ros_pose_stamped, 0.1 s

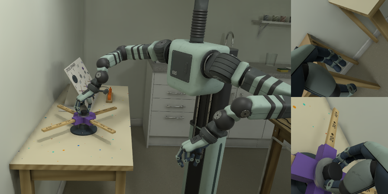R 481 -311 104, 1 0 -100, 100 -7 1, 27, tips 11 18 104, 20 58 105, 5 58 105, -9 35 48. L 302 319 117, -1 1 -100, -88 48 2, 34, tips 12 -16 104, 20 -63 106, 5 -63 105, -8 -34 56. Base. Camera 877 920 620, -50 -81 -31, -86 51 7
right_pose: {position: {x: 0.4807, y: -0.3110, z: 0.1040}, orientation: {x: 0.732, y: 0.682, z: 0.004, w: 0.000}}
right_gripper: {position: 0.0273}
right_thumb: {thumb_x: 0.0112, thumb_y: 0.0184, thumb_z: 0.1044}
right_index: {index_x: 0.0198, index_y: 0.0583, index_z: 0.1054}
right_middle: {middle_x: 0.0053, middle_y: 0.0582, middle_z: 0.1050}
right_ring: {ring_x: -0.0087, ring_y: 0.0350, ring_z: 0.0482}
left_pose: {position: {x: 0.3018, y: 0.3186, z: 0.1169}, orientation: {x: 0.511, y: -0.859, z: -0.007, w: 0.003}}
left_gripper: {position: 0.0344}
left_thumb: {thumb_x: 0.0123, thumb_y: -0.0158, thumb_z: 0.1042}
left_index: {index_x: 0.0202, index_y: -0.0629, index_z: 0.1058}
left_middle: {middle_x: 0.0048, middle_y: -0.0628, middle_z: 0.1055}
left_ring: {ring_x: -0.0080, ring_y: -0.0338, ring_z: 0.0556}
base: {forward: 0.0000, left: 0.0000, turn_left: 0.000}

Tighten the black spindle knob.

right_pose: {position: {x: 0.4807, y: -0.3108, z: 0.1053}, orientation: {x: 0.755, y: 0.656, z: 0.003, w: 0.000}}
right_gripper: {position: 0.0120}
right_thumb: {thumb_x: 0.0142, thumb_y: 0.0284, thumb_z: 0.1024}
right_index: {index_x: 0.0188, index_y: 0.0523, index_z: 0.1044}
right_middle: {middle_x: 0.0053, middle_y: 0.0552, middle_z: 0.1040}
right_ring: {ring_x: -0.0087, ring_y: 0.0358, ring_z: 0.0474}
left_pose: {position: {x: 0.3016, y: 0.3189, z: 0.1168}, orientation: {x: 0.511, y: -0.859, z: -0.007, w: 0.003}}
left_gripper: {position: 0.0352}
left_thumb: {thumb_x: 0.0124, thumb_y: -0.0156, thumb_z: 0.1042}
left_ring: {ring_x: -0.0081, ring_y: -0.0338, ring_z: 0.0549}
